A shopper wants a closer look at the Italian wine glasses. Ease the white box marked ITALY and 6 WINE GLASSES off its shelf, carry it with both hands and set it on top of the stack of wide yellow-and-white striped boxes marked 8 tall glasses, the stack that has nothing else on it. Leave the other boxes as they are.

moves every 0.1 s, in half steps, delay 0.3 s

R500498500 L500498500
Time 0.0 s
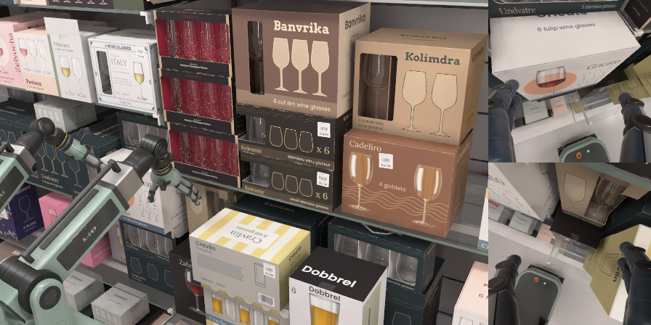C524 R436694621509590542599497486126t500425646i512574647m488574647e417649577 L372685667559573534560489420126t500575645i512426647m488426647e326651625

hold
Re500500500 Le500500500
Re500502500 L500498500e500502502
Re502502502 Le500504500
R500496500e502504502 Le502506502
R500496500e502504502 L500496500e502506504
Re502506504 Le504508502
Re504508504 Le502508504
Re504508502 Le502508504
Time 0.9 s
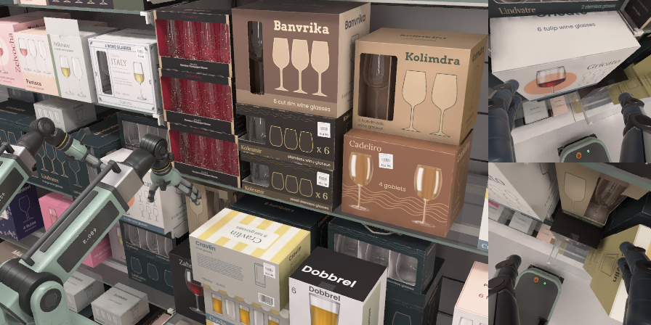C524 R436694621509590543599497486126t500425646i512574647m488574647e417650577 L372685667559573534560489420126t500575645i512426647m488426647e326652626

Re504508504 Le502508504
Re504508504 Le502508504
Re504508504 Le502508504
Re504508502 Le502508504
Re504508504 Le502508504
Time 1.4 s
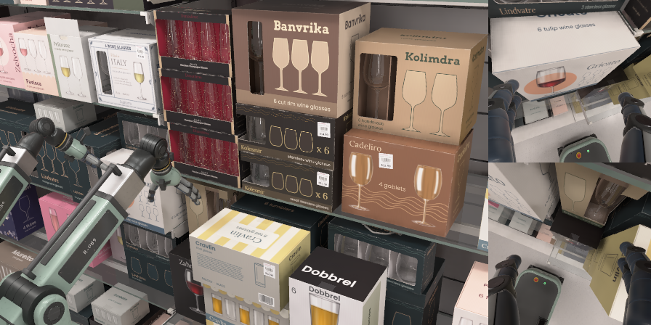C524 R436694621509590543599497486126t500425646i512574647m488574647e418651578 L372685667559573534560489420126t500575645i512426647m488426647e327653626

Re504508504 L500500500e502510504
R500500500e504508504 Le502510504
Re504508504 Le502510504
R500500500e502506502 Le502508504
L500500500
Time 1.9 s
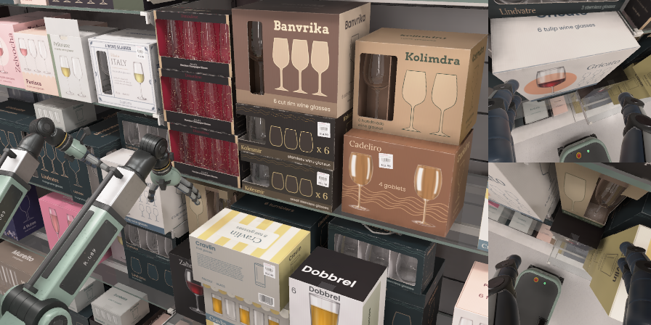C524 R436694621509590542599497486126t500425646i512574647m488574647e418653578 L372685667559573534560489420126t500575645i512426647m488426647e327655627

hold
hold
hold
R500498500 L500498500500498498500t500499500i500501500m500501500
R502490502507498493500 L498494496499494492500t500488500i500512500m500512500
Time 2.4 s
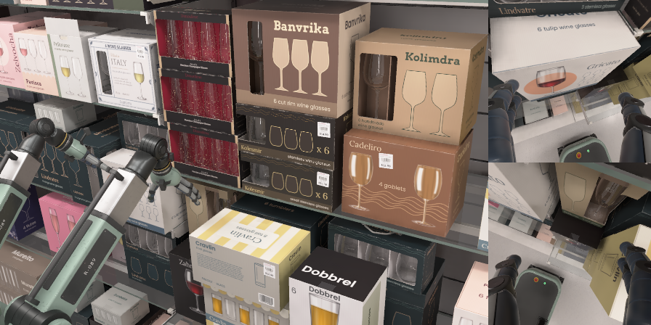C524 R436694621509590543599497486126t500425646i512574647m488574647e418654579 L372685667559573534560489420126t500575645i512426647m488426647e327656628

R501478506516496485500 L499486492496486483500i500512500m500512500
R501464508524492478500 L495478489495480473500t500489500i500511500m500511500
R501454510531490473500 L495472491493474465500t500493499i500511499m500511499
R501448510533490469500 L494468495496472461500t500494500i500511500m500511500
R501444510535490467500 L496464502496472457500t500494500i500511500m500511500
R501440510535488467500 L499460508498474456500t500494500i500512500m500512500
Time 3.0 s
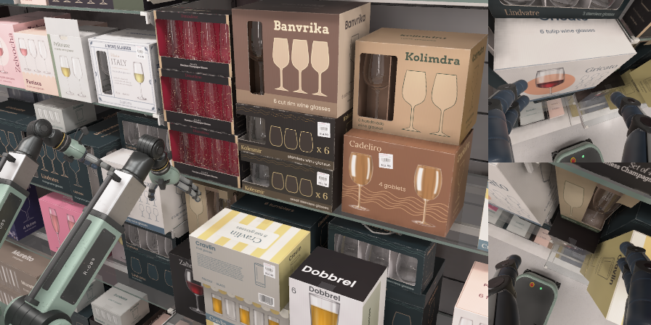C524 R437691622514585550599490488126t500425646i512574647m488574647e415654575 L371683666563568537564482425106t500562646i512439647m488439647e324657624

R499438510536488465500 L503456512499478452500t500493500i500511500m500511500
R499436508536488465500 L511452513501482452500t500492500i500505500m500505500
R497438508536488465500 L517446514505488450500t500491500i500505500m500505500
R495438510533488467500 L523438510509492449500t500491500
R495442510531488471500 L527430509513496449500t500499500i500504500m500504500
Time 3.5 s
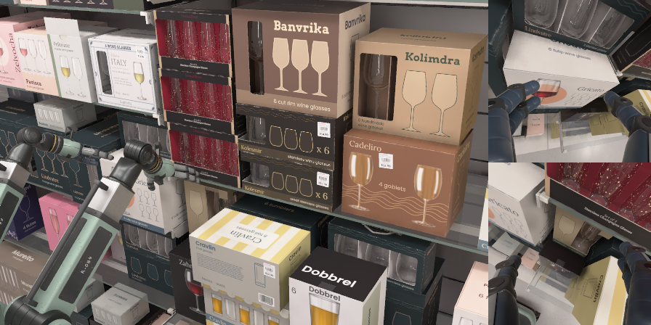C524 R437679625527567570595471491126t500425646i512574647m488574647e409655566 L371675667573549548568461438080t500553646i512456647m488456647e319661619

R495446510527490473500 L528422503515500449500t500489499i500512499m500512499
R495450510525490474500 L528416499517502449500t500498500i500501500m500501500
R495454512522490476500 L525412494519502450500i500499500m500499500
R495456512522490478500 L519408492519502452500t500501500i500494500m500494500
R495458512520492478500 L513404489519502452500
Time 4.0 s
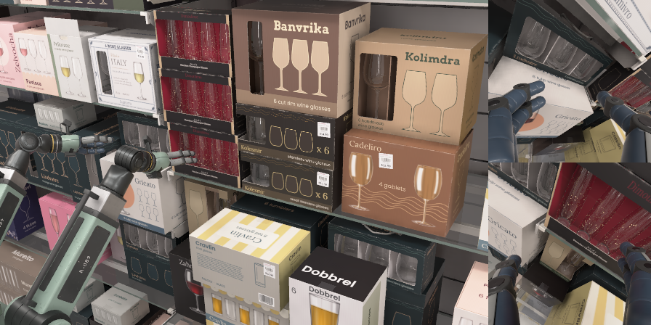C524 R436667627532544584588454490126t500425646i512574647m488574647e405657561 L376662669582519553554444437061t500542646i512464646m488464646e319665618

R495458512520492480500 L507402489519500452500i500498500m500498500
R493458511518492480500 L501404492519498450500
R493460511518492480500 L494408495517494449500
R493460511518492480500 L488414501515492449500
R491460513520492480500 L479422506511488449500
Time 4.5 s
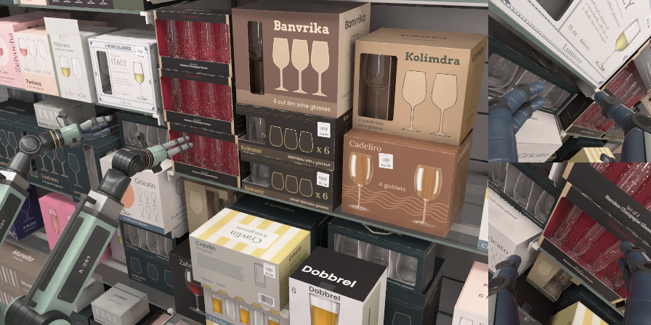C524 R435658630532527591581443488126t500425646i512574647m488574647e404659559 L380643667584485553534438429065t500542645i512459646m488459646e321667616

R491458513520492482500 L473432513505484450500
R491458513518492482500 L466442519501480452500
R491458513518492482500 L459454524495476453500
R488460515518492482500 L455466528490474457500
R491466513516492483500 L459480526487478465500
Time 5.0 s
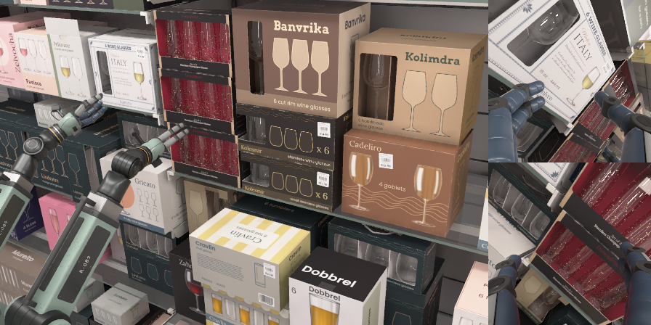C524 R433650632530511595574434485126t500425646i512574647m488574647e404660559 L376626668570454556518436425065t500542645i512459646m488459646e325668616

R491472509513494487500 L466488521489482473500
R493478507511496489500 L474496518490484479500
R495480506509496491500 L476498516490486483500
R493478507509496491500 L476504518485486484500
R491472509513496489500 L470512523478482482500
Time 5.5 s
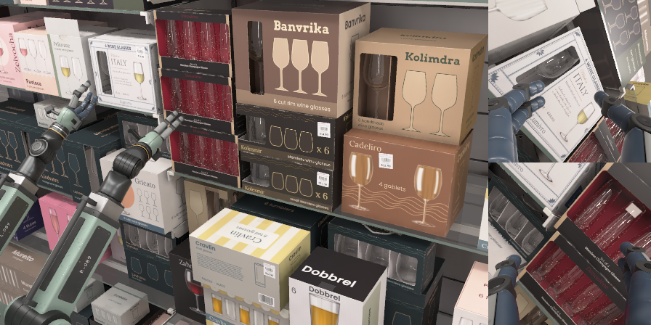C524 R431643634525498597567428481126t500425646i512574647m488574647e404660560 L368621673548443567511428432065t500542645i512459646m488459646e329669614

R489464513516496485500 L465524529470480479500
R489460513518494484500 L465536533462478480500
R486458515520494482500 L469546531456480481500
R488458515520496482500 L475552530453482485500
R488456515520496484500 L483556526451486489500
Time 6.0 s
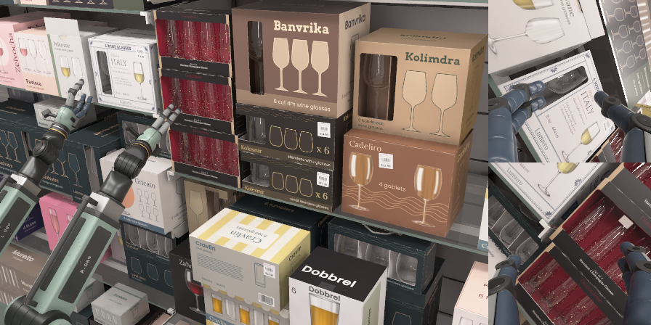C524 R430639636523490597563426477126t500425646i512574647m488574647e405661561 L362622677534446577509420440065t500542645i512459646m488459646e331669612

R489456513520498484500 L496556524448490493500
R489456513522498484500 L506550521448494497500
R490456515522500484500 L517542516446498499500
R492456515522500484500 L527532511448504501500
R494458518520502486500 L535518508448508501500
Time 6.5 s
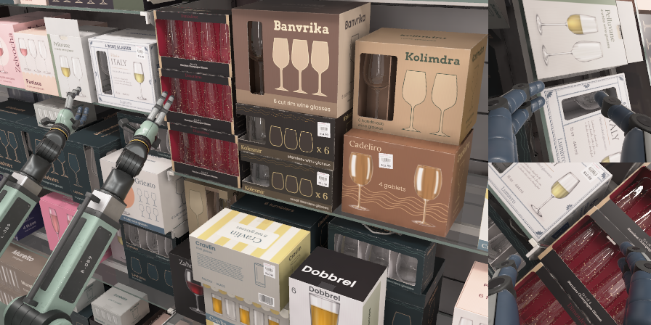C524 R427629639517474595554422469126t500425646i512574647m488574647e405661565 L357634683519473594505404472065t500542645i512459646m488459646e334664610

R498460520520504486500 L542504502449512503500
R502462520519506488500 L549488497451516503500
R504466520517508488500 L549478491457518504500
R504472519513508491500 L544470486465518505500
R505480515511508493500 L534472485476516504500
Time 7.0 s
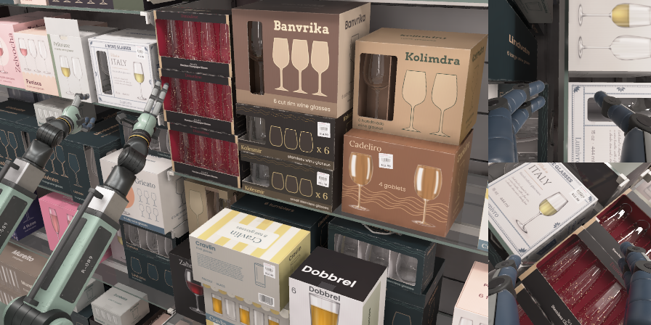C524 R426621642515461591547422458126t500425646i512574647m488574647e406660570 L362639685521503598505400503065t500542645i512459646m488459646e338654611

L521480490
L511488495492506501500
hold
hold
hold
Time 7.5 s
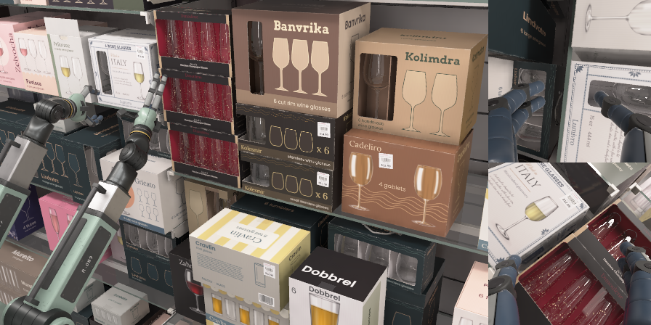C524 R427616645517452586539423449126t500425646i512574647m488574647e406660575 L370636683531525592508403524065t500542645i512459646m488459646e340638614

hold
hold
hold
R500496500
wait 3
R507498511 L511500513
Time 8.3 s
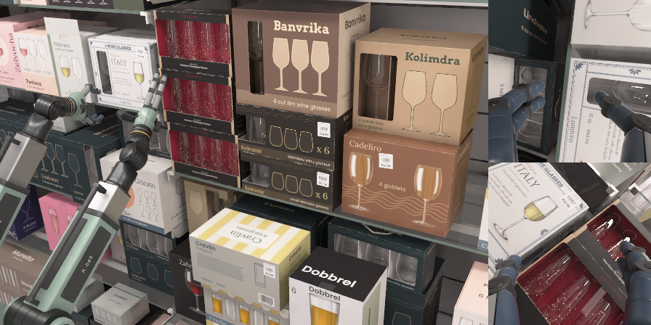C524 R427616645517451586539424449126t500425646i512574647m488574647e406660575 L370635683532527591509404526065t500542645i512459646m488459646e340637614

R514500523 L521500526
R523502534 L534502542
R526504541 L539504548
R526502541 L539516550
R522500538 L537530548
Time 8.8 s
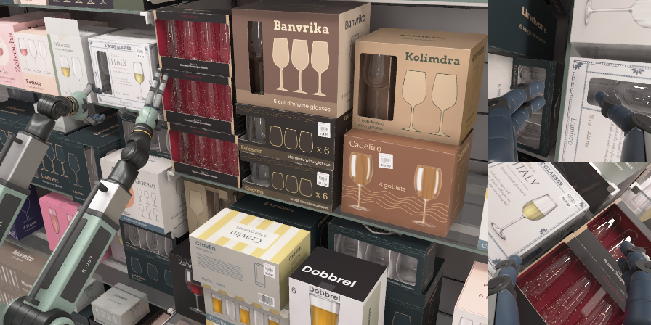C524 R428616648517451586539424449126t500425646i512574647m488574647e407660578 L373635686532527591509404526065t500542645i512459646m488459646e343637617

R511500531 L531530531
R500498522 L525522513
R490498517 L520514500500502500500
R485498513 L515512493
R481498504 L507510489
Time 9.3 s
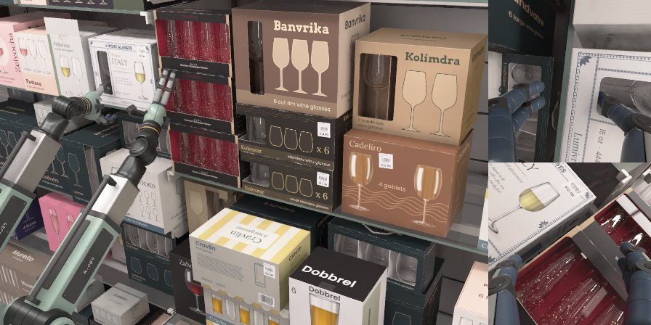C524 R432616654517451586539423449126t500426646i512574647m488574647e411660584 L380640694532527591509404526066t500542645i512459646m488459646e349639624

R482498494t500498499 L500506482
R482498480 L491504473t500495500
R477498466502500500500 L482500462t500492500
R472498455 L473500453t500490500
R467498450 L467498448t500488500
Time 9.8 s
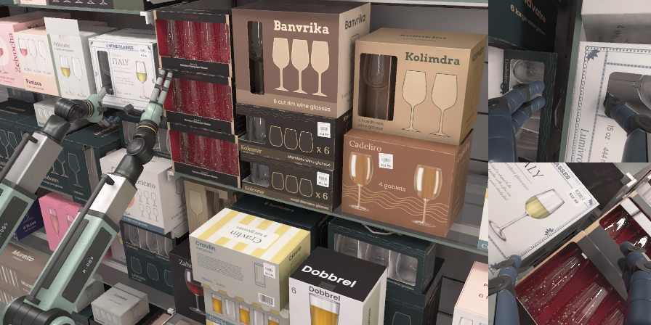C524 R429616655517451586539423449126t500425645i512574647m488574647e408660584 L381641692532527591509404526072t500549645i512459646m488459646e349641622

R467498450 L463498446t500487499
R469498453 L465498448t500486499
R472496461 L468498455t500485499
R479498470 L473500465t500484499
R492498477 L480498484t500498500
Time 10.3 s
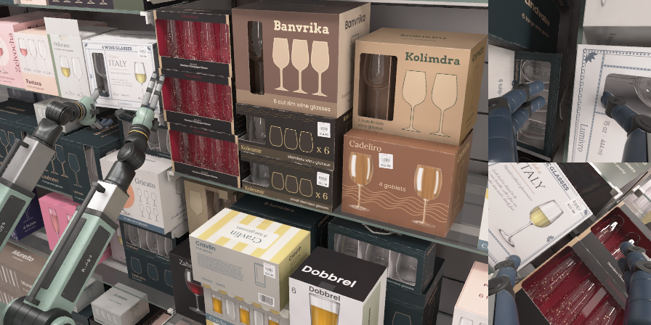C524 R424616646517451585539424448126t500425645i512574647m488574647e404661577 L376640684532527591509404525073t500549646i512459646m488459646e345641616

R506500482 L482498498t500505501
R518504486 L481496508t500507501
R523512488 L482492514t500505500
R523528494 L488492517504498498500t500503500
R518544500500498500500 L492494517506496497500
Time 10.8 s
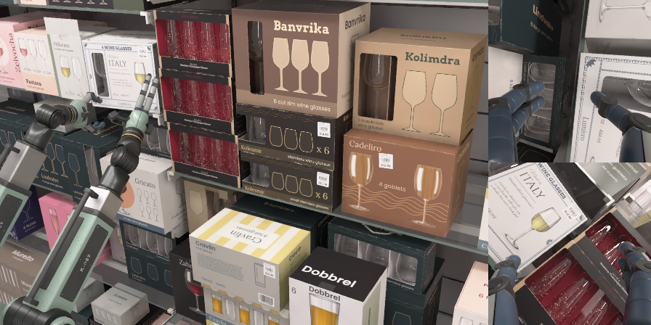C524 R422616641517451585539424448126t500425645i512574647m488574647e401661571 L371640679532527591509404526062t500538645i512459646m488459646e341642611

R514556505 L496498518510494497500
R513560509500496500500 L496498518510494497500
R509544507
hold
hold
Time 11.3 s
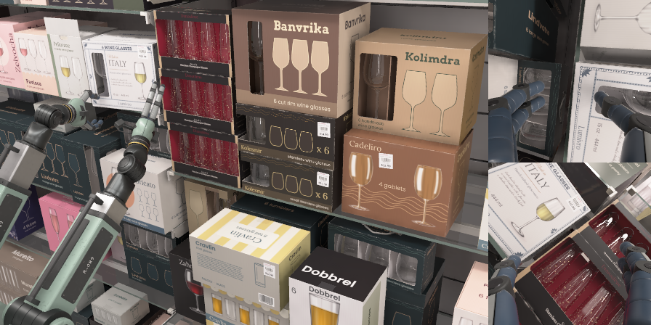C524 R425623640516451586539424449126t500425645i512574647m488574647e404666570 L369639682531524592508403522065t500542645i512459646m488459646e339642612

hold
R500500500
hold
L502498500
R500498500 L506490499
R500496502 L510482499
R498492502 L517478510
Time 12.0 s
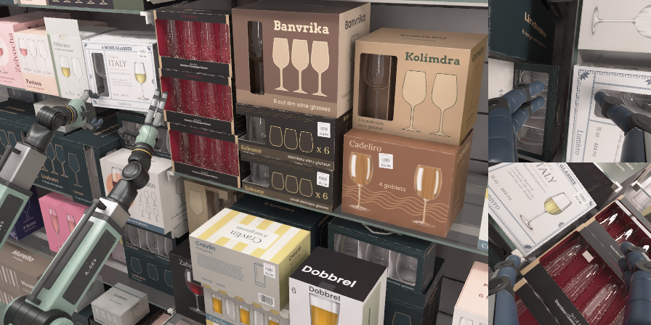C524 R426628641515451586540424449126t500425645i512574647m488574647e405671571 L369639684530521593507402520066t500542645i512459646m488459646e340644613

R498488504 L522482524
R495484506 L516492538
R495480508 L508500543
R495478508 L494502538502498498500
R495476508 L487502531
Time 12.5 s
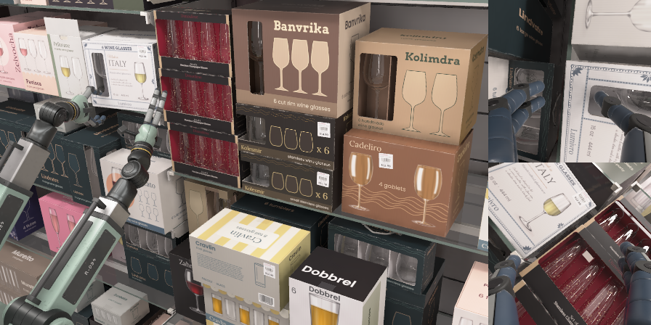C524 R426627641515451586540424449126t500425645i512574647m488574647e405670571 L372637685530521593507402520066t500542645i512459646m488459646e342641614

R493474507 L484500522502496498500
R493472507 L482500520
R491472509 L480500522500496500500
R491474509 L480500520500496500500
R493476509 L482500518
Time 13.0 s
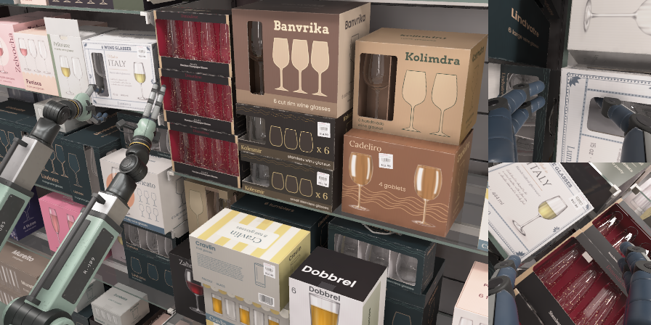C524 R425623642515451586540424449126t500425645i512574647m488574647e405667572 L371637692529520594506402519065t500542645i512459646m488459646e342641620

R493478507 L486500515
R495480508 L489498511
R495482506 L493498507500500498500
R495486506 L506500497500502498500
R496490504 L519502488500506498500
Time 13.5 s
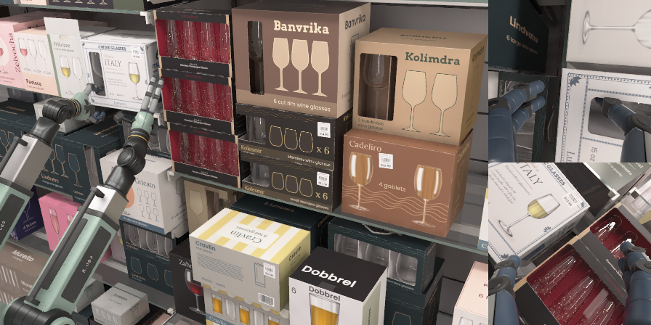C524 R424618644515451586540424449126t500425645i512574647m488574647e404662574 L368637695527520594506402519066t500542645i512459646m488459646e341642622

L521502486
R500496502
L509500495
hold
R500498500
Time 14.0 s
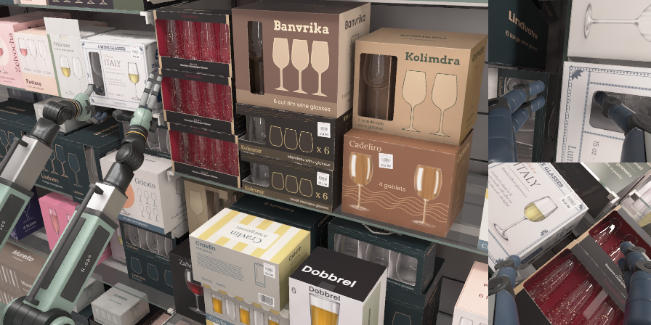C524 R423616645515451586540424449126t500425645i512574647m488574647e404661575 L370637694529519594506402518066t500542645i512459646m488459646e342642622

hold
R502498502
R511500511502502498500 L502502500
R522502524502504496500 L506504499498498502500
R530502539505506494500 L510506499
R533502552505506494500 L514508499496498502500
R530502557504506496500 L514510499
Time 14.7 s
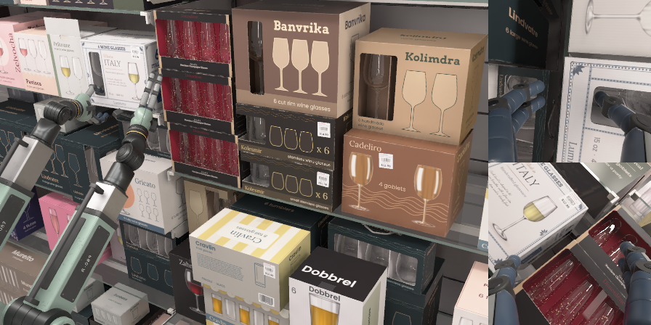C524 R424616646515450585539424449126t500425645i512574647m488574647e405661577 L371638693530519594506402518066t500542645i512459646m488459646e342643621

R524502557 L514510499496498500500
R512500543 L515508495
R497500530 L517506492
R488500519 L517508490
R482498514t500499500 L515510491
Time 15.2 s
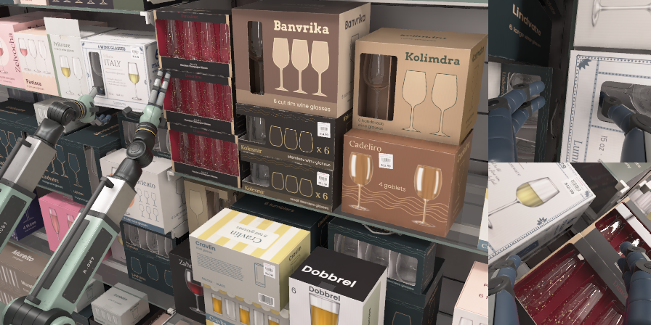C524 R430616656517448584535424445126t500425645i512574647m488574647e409661587 L374640693528522593506402521066t500542645i512459646m488459646e345643621

L511508495
L509506495500500502500
Rt500495498 Lt500497500
Rt500493498 L506502497t500496500
Rt500492497 Lt500494500
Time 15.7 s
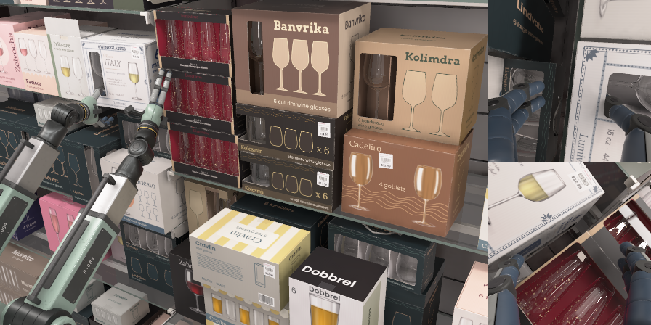C524 R429617658518448584533423446126t500429647i512574647m488574647e408661588 L376641692528522594505402521069t500545646i512459646m488459646e347644620

hold
R487494507t500490496 Lt500493500
R486494501t500490495 L505502492t500493500
R482496494t500489495 L503502488502504502500t500492500
R478496484t500488494 L500502480
R473496471t500488494 L495502469502506504500t500491499
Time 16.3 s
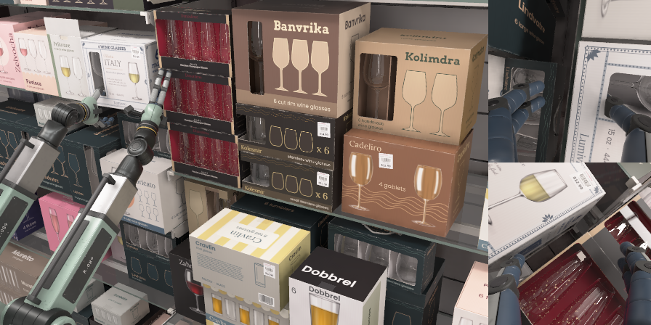C524 R429617658518449584533423446126t500429648i512574647m488574647e408661588 L376641692528523593505403522069t500545646i512459646m488459646e347643620

R468496459t500488494 L492500461502506504500
R467498452t500488494 L492498455502508504500t500490499
R467498450t500488494 L493498453504508502500t500490499
R467498452t500487494 L493498453504508504500
R470498457 L494498457
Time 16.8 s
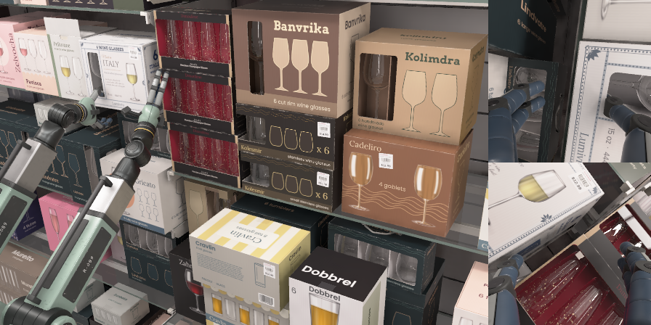C524 R428617655518448583532423445126t500427646i512574647m488574647e406662585 L375641689529523593505403523068t500544646i512459646m488459646e345643618

R473498465 L496496463502506504500
R484500474t500487494 L494498477
R494500481 L493498491t500494500
R504506484 L492498503
R512512485t500489495 L489494509504500502500t500497500
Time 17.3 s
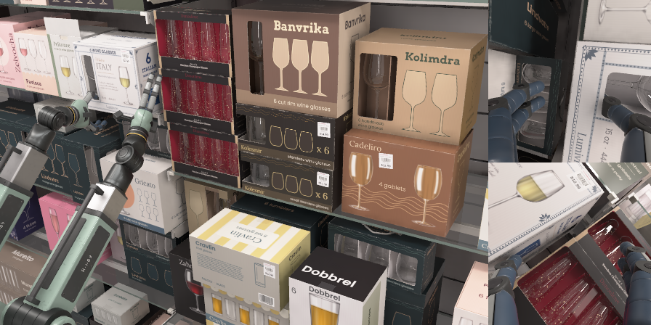C524 R424617645518448583532423444126t500426645i512574647m488574647e402663576 L372640681533523591506403522063t500539645i512459646m488459646e340644612

R513530489500494504500 L489494513506498503500t500499500
R511544493500494504500t500498499 L488496515506496501500t500500499
R507556495t500508504 L490498517508494499500t500500499
R504558498500496502500t500510505 L492498517508494497500t500501500
R502544498t500509505
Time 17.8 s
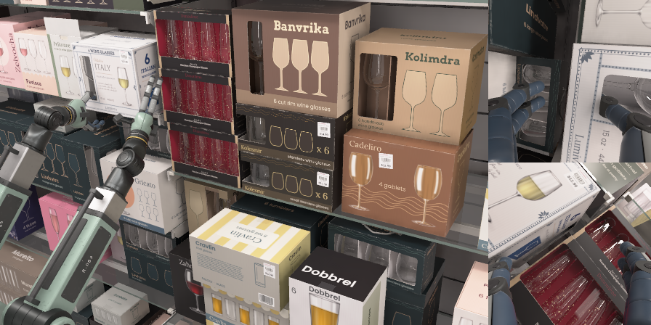C524 R425619642517448584535424445126t500414640i512574647m488574647e404666573 L370640682534522591507402521062t500538645i512459646m488459646e339644613

Lt500502501
Lt500503500
hold
Rt500501500 Lt500502500
hold
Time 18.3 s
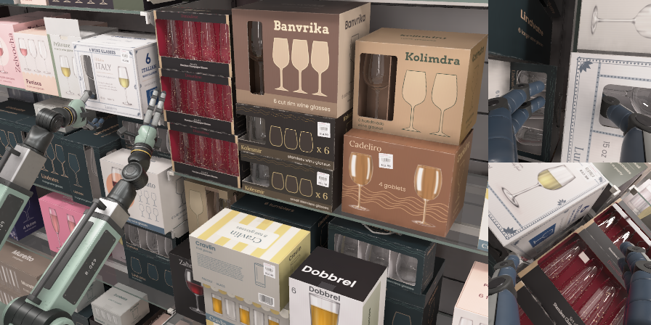C524 R426628642516448584537424446126t500424645i512574647m488574647e405673572 L369640685532518593506402517064t500540645i512459646m488459646e339646614

hold
hold
R497506508500498502500 L497494514502496500500t500495500i500505500m500505500
R495514514 L495490526504494498500
R492518521 L493488533506494499500t500495500i500505500m500505500
R492518523498498500500 L493490533506494499500t500495500i500505500m500505500
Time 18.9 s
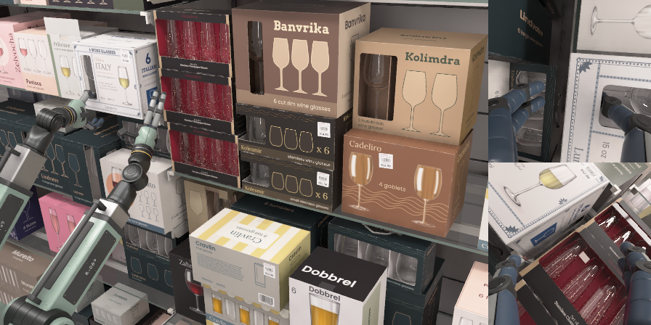C524 R426628642515448584537424446126t500425646i512574647m488574647e405673572 L369639685531518593506402517065t500542645i512460646m488460646e339646614

R489512525498496500500 L493492527506494499500t500495500i500505500m500505500
R487508527 L496494522506494499500t500495500i500505500m500505500
R485504531 L498496516506494499500t500495500i500505500m500505500
R483500532500498500500 L501498510506494499500t500495500i500505500m500505500
R480494536500496500500 L501500506506496497500t500495500i500505500m500505500
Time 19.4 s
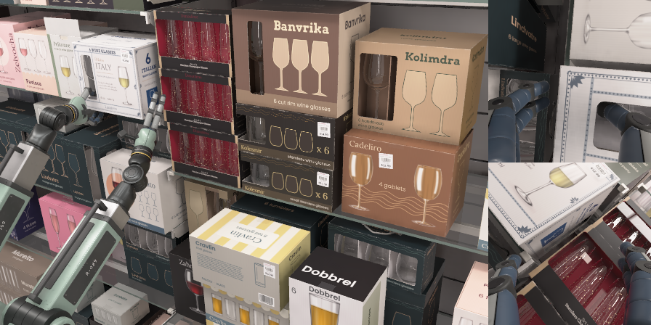C524 R424632646514449585539424448126t500425646i512574647m488574647e404675575 L368638691527514595504401513049t500534645i512467647m488467647e340646618

R480488536 L502502504506496497500t500495500i500505500m500505500
R478482540500496502500 L502506504508496499500t500495500i500505500m500505500
R476480540 L502506502506496499500t500495500i500505500m500505500
R483484530 L500504500506496499500t500495500i500505500m500505500
R488490517 L500502500t500495500i500505500m500505500
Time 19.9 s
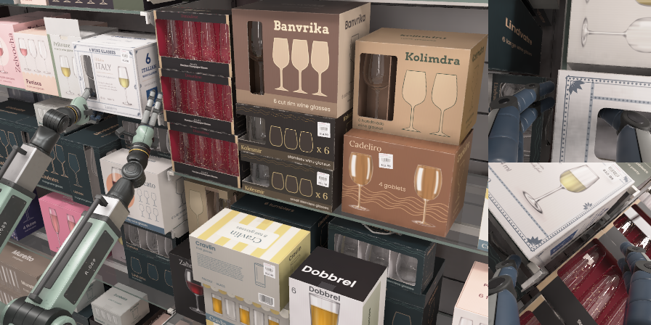C524 R420631653513449585540424448126t500425646i512574647m488574647e402673581 L368638693524509597502400509035t500527645i512474647m488474647e341648619

Lt500495500i500505500m500505500
L500500500500500500500t500495500i500505500m500505500
L500498500t500495500i500505500m500505500
Lt500495500i500505500m500505500
Lt500495500i500505500m500505500
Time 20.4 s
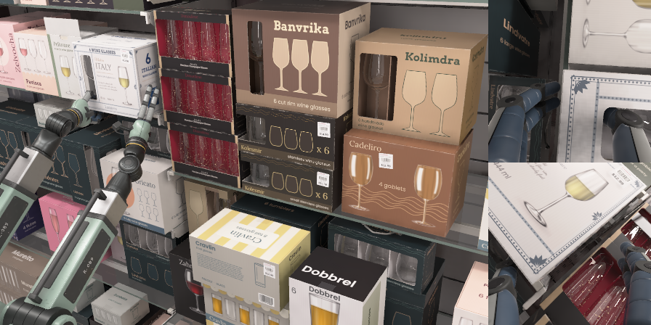C524 R418629657512449585541424449126t500425646i512574647m488574647e401672585 L368638693523507597501400506021t500519645i512481647m488481647e342650618

Lt500495500i500505500m500505500
Lt500495500i500505500m500505500
Lt500499500i500501500m500501500
R500494500 L500496500t500489495i500509496m500509496
R500492500 L500494500502500500500t500478487i500518491m500518491
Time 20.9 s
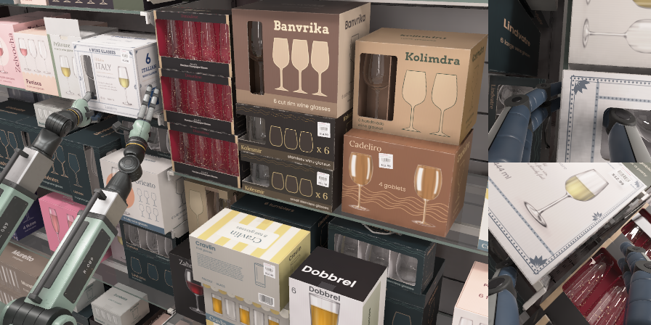C524 R417629657512449585541424449126t500425646i512574647m488574647e401672585 L368638693523507597502400507009t500513646i512487647m488487647e342650618

R500484500 L500490500504500498500t500470481i500525487m500525487
R500480498t500501500 L500484498506500499500t500476485i500523488m500523488
R500476498 L498480496508500499500t500477486i500524488m500524488
R500476498t500504501 L498480496508500499500t500476485i500526487m500526487
R498480498t500506503 L498484496
R498484498t500509504 L500488496
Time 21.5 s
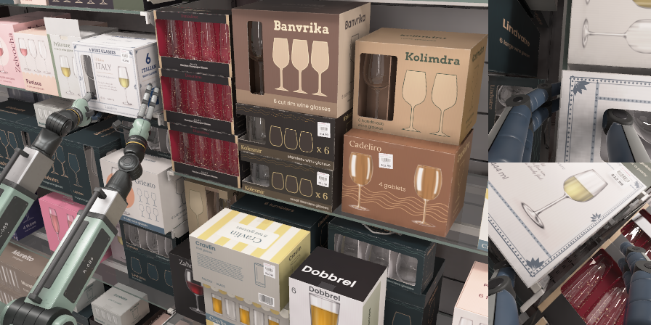C524 R418627657512449585540424449126t500421644i512574647m488574647e401670585 L368638693523506597501400506002t500507643i512488646m488488646e342650618

Rt500511505
Rt500512505
Rt500513506
Rt500514506
R498490498t500514506 L498494496
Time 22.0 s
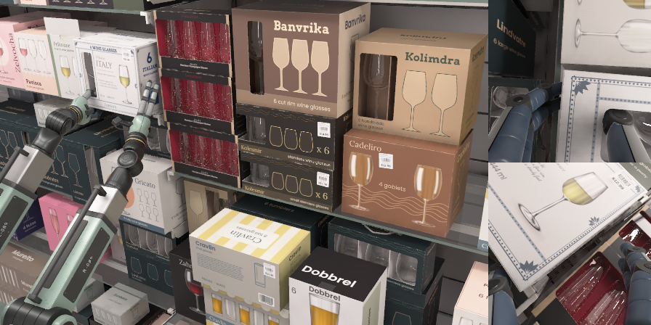C524 R418625657512450586540423450126t500419643i512574647m488574647e401668585 L368636693522505597502400505002t500507643i512488646m488488646e342649618

R495482485502496502500t500514505 L493486485
R491476473502494502500 L489478471506502499500
R486474456502492502500t500513505 L481478452506500499500
R483480446502490502500 L474482435508496499500t500477486i500526486m500526486
R484486442502488502500t500512504 L470490423508490497500
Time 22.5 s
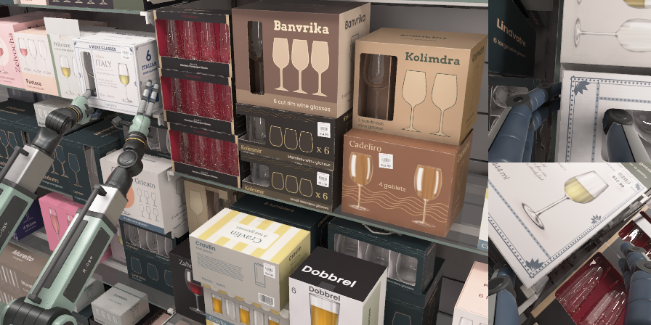C524 R417625656511450586540423450126t500423645i512574647m488574647e401667583 L367635692523505597501400505002t500507643i512488646m488488646e342648617

R486490442502486502500 L470494415508484497500
R493492447502486502500 L473496409506478499500
R499494452502486502500 L475496405506474499500
R504494456502488502500 L481496404504470500500
R508494459502488500500 L486496402504468498500
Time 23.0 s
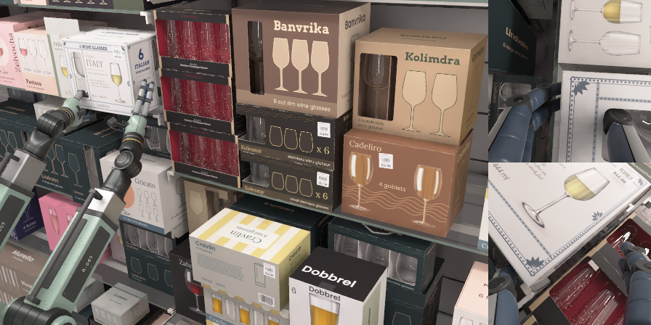C524 R415623646505451587544423454126t500425646i512574647m488574647e402666574 L363633679517504598500400504002t500507643i512488646m488488646e340648604

R510494459502488500500 L492496401504466500500
R512494459502488502500 L494496399506466501500
R511494455500488502500 L497496393506466501500
R511492449500488502500t500510503 L499496389506466501500
R514492439500488500500 L506496382506468501500
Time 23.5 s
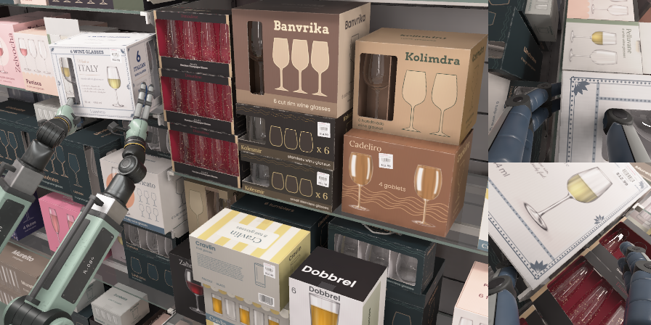C524 R416623638497451587548423458126t500426646i512574647m488574647e406666567 L359633660497504600500400504002t500507643i512488646m488488646e347649588

R519494428502488500500 L513496375506470501500
R529494414502490500500 L525496368506476501500
R540496401502490500500 L538498365504480500500
R557498393504490500500 L555500369t500478487i500527486m500526486
R572502387504492500500 L571502374504494500500
